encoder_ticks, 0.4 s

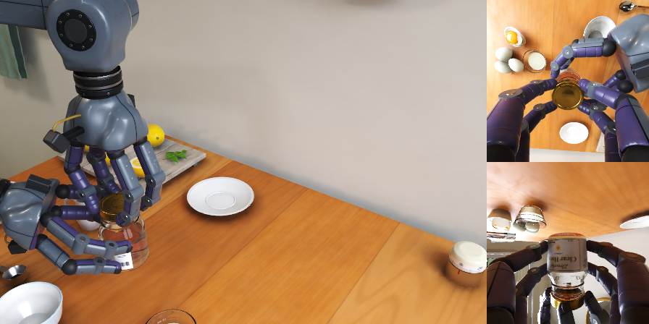R joints 103 4 -115 96 36 -82 24, 741 151 139, 89 -10 -43, 11 99 0, 58, tips 23 -40 175, 22 38 174, -22 38 175, -22 -40 176. L joints 126 19 -139 55 -43 85 158, 746 149 208, 0 -1 -100, -76 65 0, 35, tips 23 26 175, 22 -27 175, -22 -27 175, -22 27 175. Torso joints 455. Camera 839 -452 620, 14 85 -51, 99 -16 0
3220,2095,738,3139,2460,1116,2316,58,23,-40,175,22,38,174,-22,38,175,-22,-40,176,3479,2267,468,2674,1563,3019,3845,35,23,26,175,22,-27,175,-22,-27,175,-22,27,175,455

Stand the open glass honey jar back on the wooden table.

3222,2095,738,3142,2456,1110,2320,44,22,1,159,22,-15,151,-22,-16,151,-22,16,150,3464,2278,511,2661,1526,3040,3895,20,21,-10,157,25,24,146,-19,23,147,-19,-23,147,454
